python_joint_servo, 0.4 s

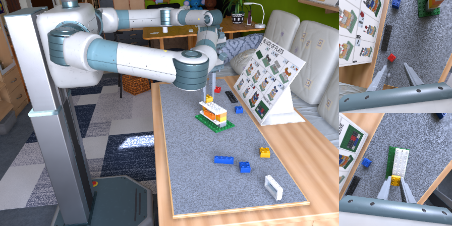R joints 82 29 -84 106 -97 94 -38, 574 -103 112, 0 0 -100, -92 -40 0, 30. L joints 83 33 -82 92 -96 94 -8, 655 173 128, 0 0 -100, -91 -40 0, 59. Torso joints 711. Base. Camera 359 -1202 630, 4 88 -47, 100 -8 -6
right.servo_j([1.426, 0.512, -1.461, 1.847, -1.686, 1.644, -0.660])
right.gripper.move(0.030)
left.servo_j([1.453, 0.569, -1.428, 1.604, -1.673, 1.646, -0.131])
left.gripper.move(0.059)
torso.move(0.711)
base.move(0.000, 0.000, 0.000)

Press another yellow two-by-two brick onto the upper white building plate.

right.servo_j([1.414, 0.510, -1.468, 1.842, -1.698, 1.634, -0.663])
right.gripper.move(0.000)
left.servo_j([1.453, 0.568, -1.429, 1.601, -1.673, 1.646, -0.132])
